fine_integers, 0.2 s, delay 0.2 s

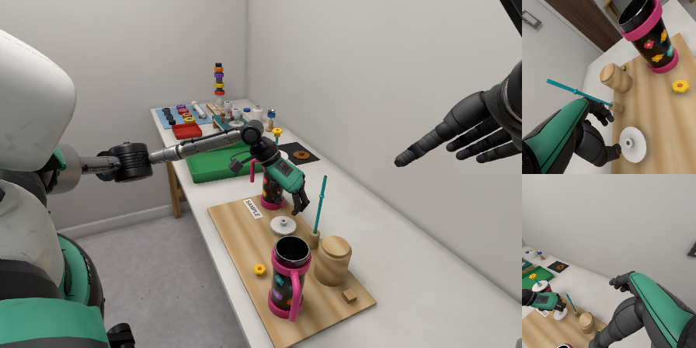R 541 -218 431, 1 58 -82, 100 -2 0, 96, tips 15 -12 123, 21 106 124, 4 106 125, -13 107 122, -28 104 102. L 591 89 111, 18 9 -98, -34 94 2, 41, tips 15 -19 124, 24 -75 126, 6 -75 125, -10 -40 66, -21 -39 59. Camera 156 -356 593, 52 67 -53, 81 -59 4
54113,-21787,43110,-18896,-18533,-5936,9600,1495,-1205,12306,2112,10567,12423,395,10634,12532,-1255,10670,12162,-2814,10437,10222,59099,8860,11132,-5116,28979,875,4109,1489,-1892,12443,2355,-7481,12552,618,-7522,12496,-981,-4025,6619,-2103,-3911,5949

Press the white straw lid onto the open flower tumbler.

54127,-21797,43102,-18894,-18535,-5934,9600,1492,-1201,12307,2112,10562,12425,393,10631,12533,-1256,10666,12164,-2814,10435,10224,60461,10666,6274,-5133,29036,806,4184,1499,-1834,12447,2364,-7456,12559,615,-7499,12512,-985,-4030,6666,-2058,-3915,5952
